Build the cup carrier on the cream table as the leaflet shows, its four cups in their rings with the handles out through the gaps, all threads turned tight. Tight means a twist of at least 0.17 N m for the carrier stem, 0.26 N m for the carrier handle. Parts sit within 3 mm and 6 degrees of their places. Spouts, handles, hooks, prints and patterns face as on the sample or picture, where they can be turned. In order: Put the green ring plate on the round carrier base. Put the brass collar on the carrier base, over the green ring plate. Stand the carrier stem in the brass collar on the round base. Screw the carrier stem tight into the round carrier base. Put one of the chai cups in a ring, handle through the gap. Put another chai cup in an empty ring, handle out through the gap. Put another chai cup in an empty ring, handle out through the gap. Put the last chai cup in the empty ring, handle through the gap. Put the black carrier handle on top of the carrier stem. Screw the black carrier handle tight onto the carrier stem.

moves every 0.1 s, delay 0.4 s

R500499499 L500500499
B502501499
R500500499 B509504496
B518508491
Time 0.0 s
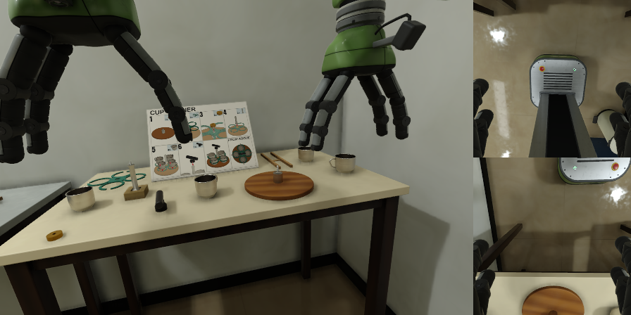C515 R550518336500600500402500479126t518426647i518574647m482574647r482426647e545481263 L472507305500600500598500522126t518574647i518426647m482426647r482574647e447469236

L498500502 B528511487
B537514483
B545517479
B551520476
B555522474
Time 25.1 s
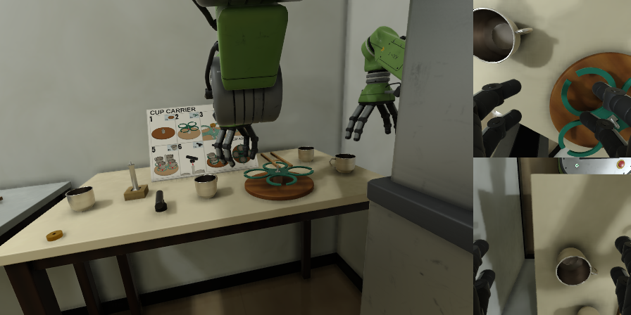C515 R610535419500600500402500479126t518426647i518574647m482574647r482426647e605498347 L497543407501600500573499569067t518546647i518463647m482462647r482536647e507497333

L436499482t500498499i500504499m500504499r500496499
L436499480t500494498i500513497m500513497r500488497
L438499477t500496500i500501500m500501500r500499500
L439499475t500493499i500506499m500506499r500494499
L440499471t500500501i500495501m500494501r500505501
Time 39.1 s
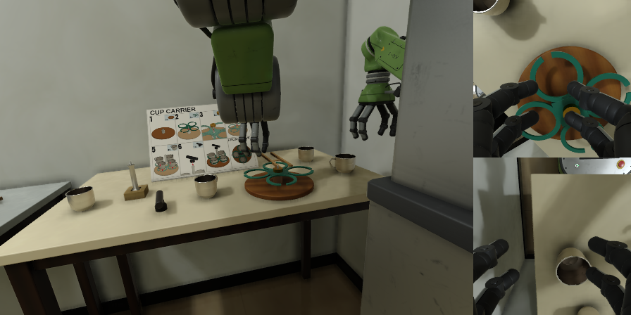C515 R610535419500600500402500479076t518450647i518542647m482542647r482458647e605498347 L511538413501600500537500593030t518523647i518478646m482478646r482523646e508497339

Rt500512500i500487500m500487500r500513500 L439491504500474501500e482494518
Rt500512500i500487500m500487500r500513500 L438490504500473501500e479489519
Rt500512500i500489500m500489500r500511500 L439491504500473501500e477488520
Rt500512500i500494500m500494500r500506500 L439491504500473501500
Rt500512500i500496500m500496500r500504500 L439491504500474501500
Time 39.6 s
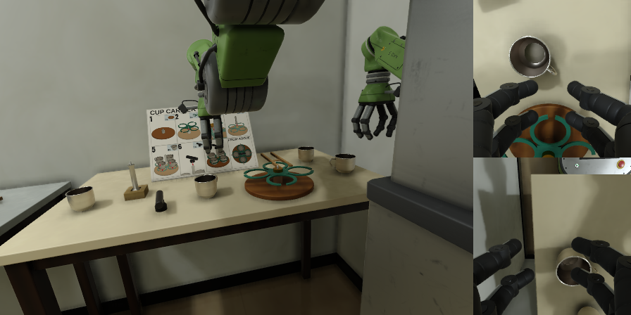C515 R610535419500600500402500479043t518465647i518525647m482525647r482475647e605498347 L479534415501600500490500599030t518523646i518477646m482477647r482523646e501493346

Rt500504499i500493498m500493498r500507498 L439490505500474501500
Rt500513494i500478489m500478489r500522489 L442492505500474501500
Rt500504500i500501500m500501500r500499500 L447494504500476501500
Rt500508498i500493497m500492496r500508496 L454499503500480501500
Rt500508497i500492496m500488494r500512494 L462504503500483501500
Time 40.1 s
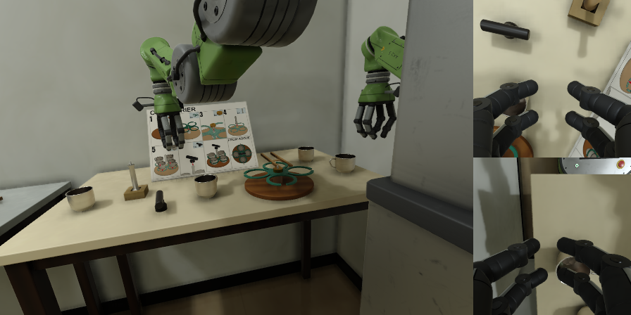C515 R610535419500600500402500479012t518484647i518512647m482512647r482488647e605498347 L448529417501600500445501584030t518523646i518477646m482477647r482523646e486487357

Rt500498501i500505502m500503501r500497501 L474509502501487501500
Rt500497502i500508503m500506502r500494502 L487513501501492502500
L496512500501496501500
L501505500500498501500
Rm500501501r500499501
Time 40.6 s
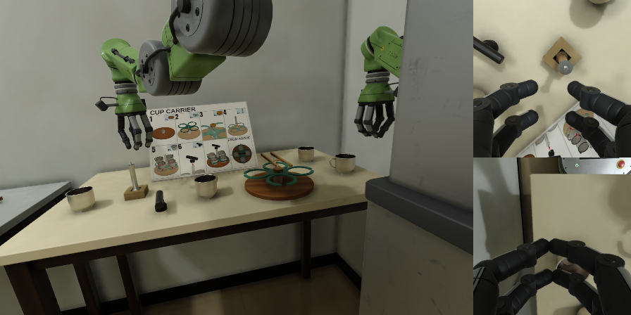C515 R609535419500600500402500479000t518491644i518503643m482506644r482494644e605497347 L423529419502600499418502557030t518523646i518477646m482477647r482523646e472484364

hold
hold
hold
hold
R501499498 L502499500
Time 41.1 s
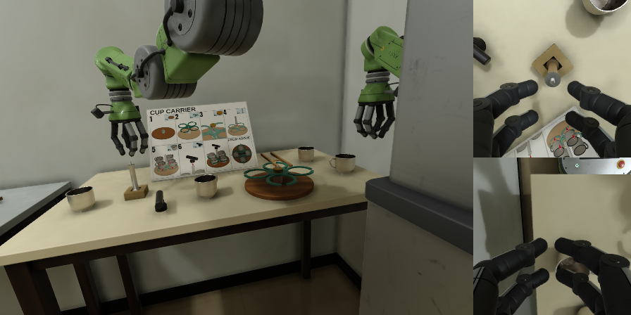C515 R610535419500600500402500479007t518488646i518511646m482512646r482488646e605497347 L421533419500600499415501552030t518523646i518477646m482477647r482523646e472486364

hold
hold
hold
L501505500
L501511502
L501515501
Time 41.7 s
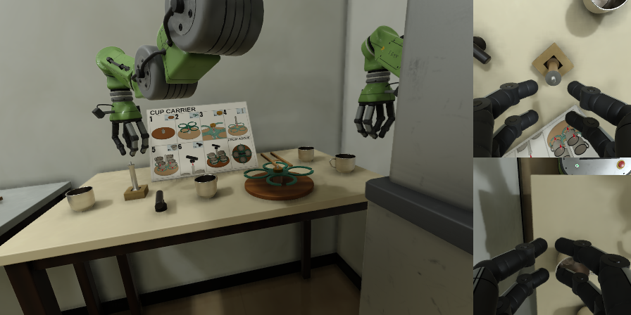C515 R610535419500600500402500479007t518488646i518511646m482511647r482489647e605497347 L421533419500600499415500552030t518523646i518477646m482477647r482523646e472486364

L501516500
L501518499
L501517499501500500500
L501515499
L500512499
L500508499
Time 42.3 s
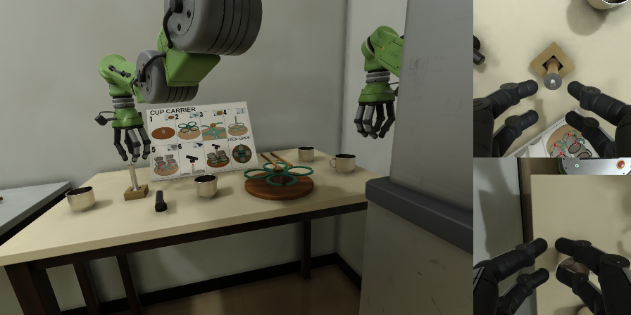C515 R610535419500600500402500479007t518488646i518511646m482511647r482489647e605497347 L421539420500600499415501552030t518523646i518477646m482477647r482523646e472488364

L501505499
L501502499
hold
hold
Lt500498501i500502501m500503500r500498501
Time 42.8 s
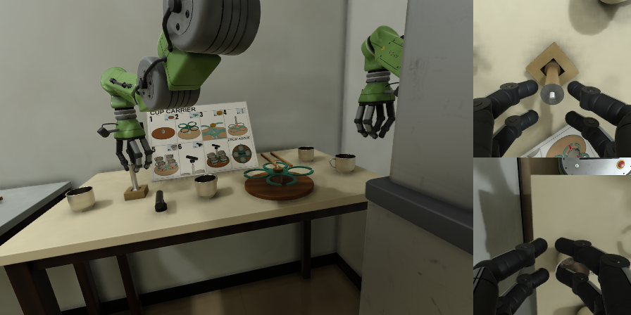C515 R610535419500600500402500479007t518488646i518511646m482511647r482489647e605497347 L421547420501600500415501552030t518523646i518477646m482477647r482523646e473491363

Lt500496501i500504501m500505500r500496501
Lt500495500i500504500m500505500r500495500
Lt500494500i500506500m500505500r500494500
Lt500494500i500506500m500505500r500494500
Lt500495500i500505500m500505500r500495500
Lt500494500i500506500m500505500r500494500
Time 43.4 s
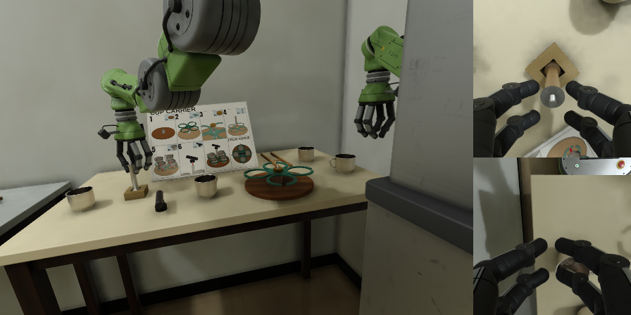C515 R610535419500600500402500479007t518488646i518511646m482511647r482489647e605497347 L421547420500600500415500552023t518519647i518480647m482481647r482520647e473491363

Lt500499500i500501500m500505500r500494500
Li500501499m500506500r500494500
Lt500500499m500506500r500494500
Lm500506500r500494500
Lt500493497i500508497m500506497r500493497
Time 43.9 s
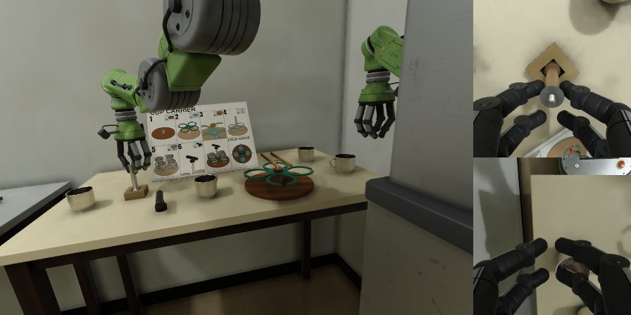C515 R610535419500600500402500479007t518488646i518511646m482511647r482489647e605497347 L421547420500600500415500553013t518514648i518485648m482488647r482512647e473491363

Lt500484493i500521490m500518489r500481489
Lt500476488i500533482m500529480r500471480
Lt500475487i500535480m500531479r500469479
hold
hold
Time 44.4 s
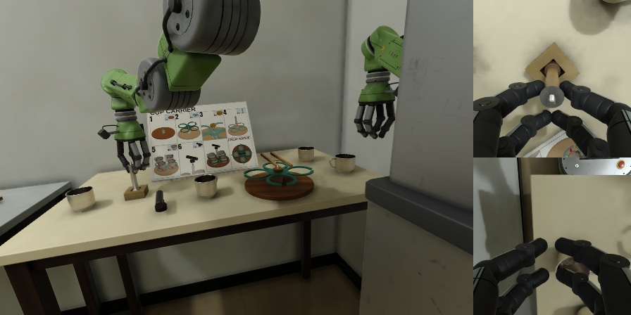C515 R610535419500600500402500479007t518488646i518511646m482511647r482489647e605497347 L421548420500600500415500553012t518513647i518485647m482494647r482506647e473491363

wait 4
R495501501499498501500 L501490499
R488503504498496503500 L501481499
R481505506497495504500e500496510 L503474499500497501500e499496502
R476507507496493505500 L507472499500492500500
R470509509496491506500 L518473498500485500500
R465509511496490508500 L531478497499478500500
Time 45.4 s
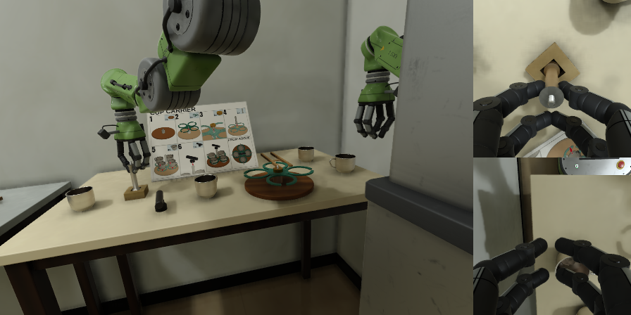C515 R609535419500600499402500478007t518488646i518511646m482511647r482489647e605497347 L421547420501600500415500552009t518512646i518486646m482495645r482504645e473491363

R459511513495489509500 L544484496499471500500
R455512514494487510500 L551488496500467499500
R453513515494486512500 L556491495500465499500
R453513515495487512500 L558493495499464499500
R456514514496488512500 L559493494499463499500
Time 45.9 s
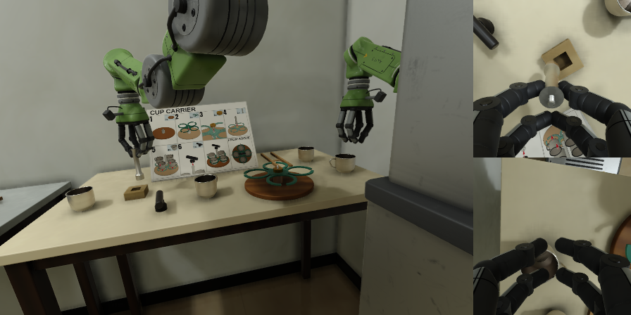C515 R592539424490599490408487464007t518488646i518511646m482511647r482489647e604497357 L430533419499600500405499530009t518512646i518486646m482495645r482504645e479491361

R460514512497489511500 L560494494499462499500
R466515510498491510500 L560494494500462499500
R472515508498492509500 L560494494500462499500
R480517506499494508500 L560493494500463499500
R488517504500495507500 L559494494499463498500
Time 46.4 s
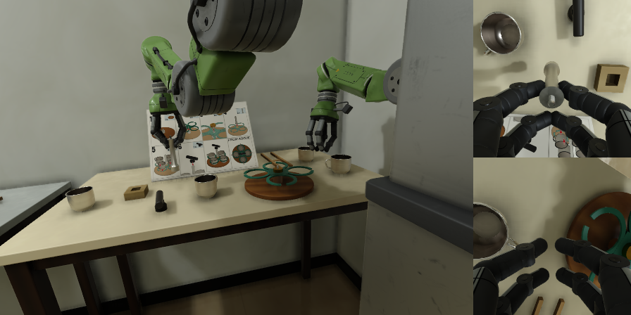C515 R568547431476594475423466447007t518488646i518511646m482511647r482489647e599499373 L459529417499600501406499467009t518512646i518486646m482495645r482504645e494494353

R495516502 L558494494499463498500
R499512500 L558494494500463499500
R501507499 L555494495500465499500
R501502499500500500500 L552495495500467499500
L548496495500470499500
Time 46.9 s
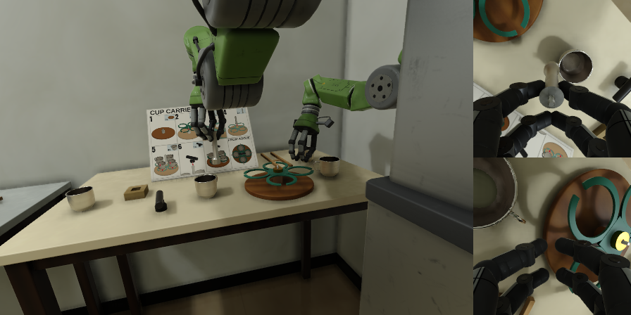C515 R556555435467589469435455439007t518488646i518511646m482511647r482489647e596502380 L489526415499600500446500416009t518512646i518486646m482495645r482504645e505491344

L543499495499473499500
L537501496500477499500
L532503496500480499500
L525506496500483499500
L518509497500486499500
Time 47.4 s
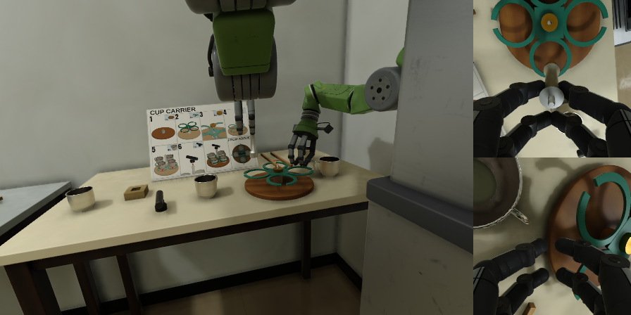C515 R556558435467589468435454439007t518488646i518511646m482511647r482489647e596502380 L515523413499600500502500400009t518512646i518486646m482495645r482504645e510489342

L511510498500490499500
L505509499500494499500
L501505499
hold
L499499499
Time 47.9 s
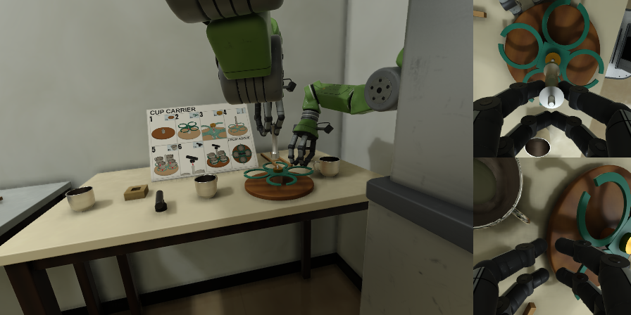C515 R556558435467589469435454439007t518488646i518511646m482511647r482489647e596502380 L528526413500600500532500405009t518512646i518486646m482495645r482504645e513491342

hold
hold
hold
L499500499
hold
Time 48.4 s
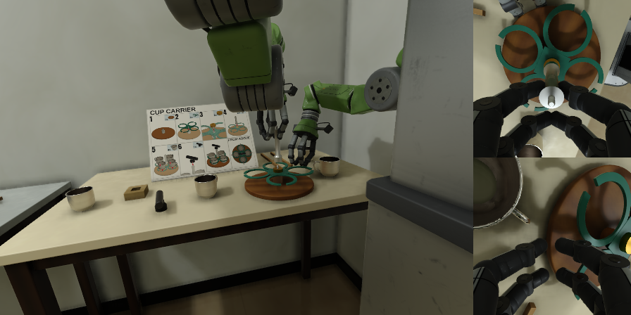C515 R556558435467589469435454439007t518488646i518511646m482511647r482489647e596502380 L530529412500600500537499407009t518512646i518486646m482495645r482504645e513494343

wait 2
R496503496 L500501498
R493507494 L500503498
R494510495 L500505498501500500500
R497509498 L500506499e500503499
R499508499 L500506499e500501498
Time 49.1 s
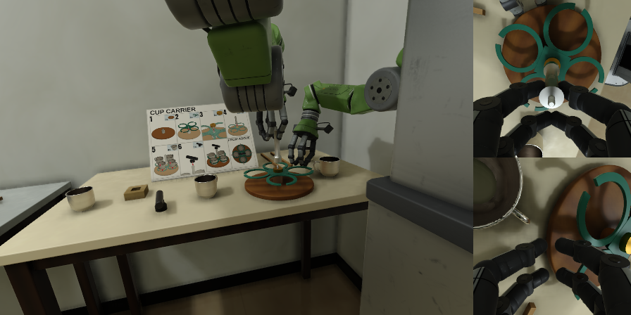C515 R556558435467589469435454439007t518488646i518511646m482511647r482489647e596502380 L529529412500600500537500407009t518512646i518486646m482495645r482504645e513494342

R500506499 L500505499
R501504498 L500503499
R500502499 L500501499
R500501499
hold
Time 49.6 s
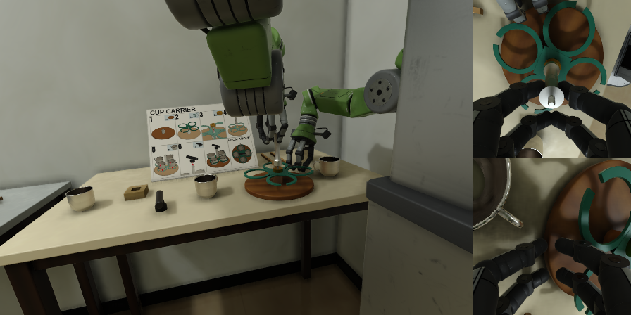C515 R554562434467589468435454439007t518488646i518511646m482511647r482489647e595503379 L529532412500600500537500407009t518512646i518486646m482495645r482504645e512496341

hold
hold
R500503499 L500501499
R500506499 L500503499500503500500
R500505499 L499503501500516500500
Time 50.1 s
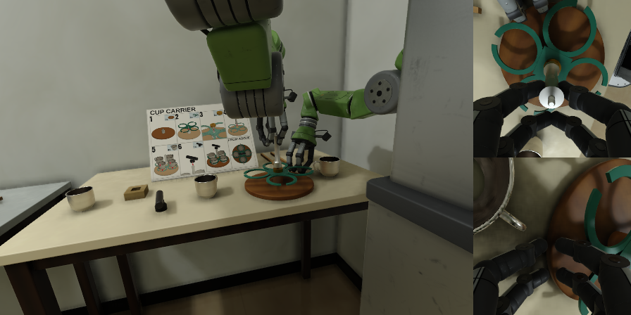C515 R554564433467589468435454439007t518488646i518511646m482511647r482489647e596504379 L529533412500600500537500407009t518512646i518486646m482495645r482504645e512496341

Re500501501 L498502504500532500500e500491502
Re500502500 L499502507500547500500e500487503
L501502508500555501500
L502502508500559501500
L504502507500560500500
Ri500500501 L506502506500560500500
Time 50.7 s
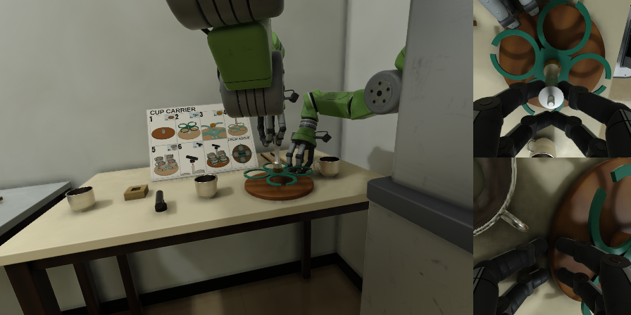C515 R554565434467589469436454439007t518488646i518512646m482512647r482489647e596504379 L529534414501600500507500400009t518511646i518486646m482495645r482504645e512494342

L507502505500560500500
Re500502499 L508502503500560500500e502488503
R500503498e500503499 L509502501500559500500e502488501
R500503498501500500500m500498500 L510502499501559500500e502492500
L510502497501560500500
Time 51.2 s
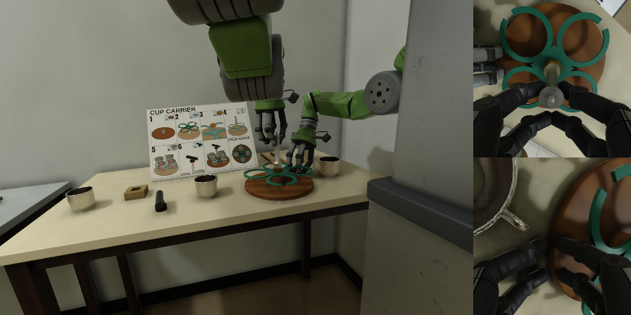C515 R554565434467589468436454439008t518488646i518512646m482512647r482489647e596504379 L531534418500600500417500444009t518512646i518486646m482495645r482504645e513488345

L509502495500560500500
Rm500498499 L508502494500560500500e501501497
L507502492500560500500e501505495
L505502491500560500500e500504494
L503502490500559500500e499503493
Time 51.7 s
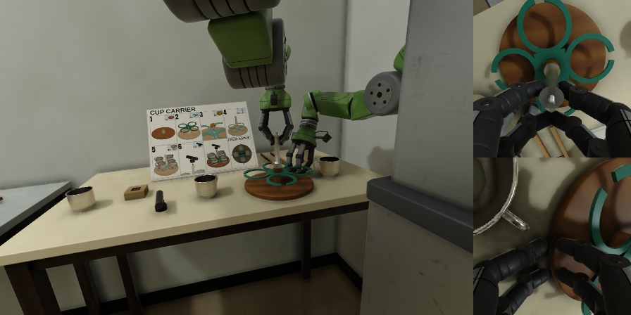C515 R554565434466589469436454439008t518488646i518512647m482512647r482489647e596504379 L535534418500600500410500544009t518512646i518486646m482495645r482504645e514483345

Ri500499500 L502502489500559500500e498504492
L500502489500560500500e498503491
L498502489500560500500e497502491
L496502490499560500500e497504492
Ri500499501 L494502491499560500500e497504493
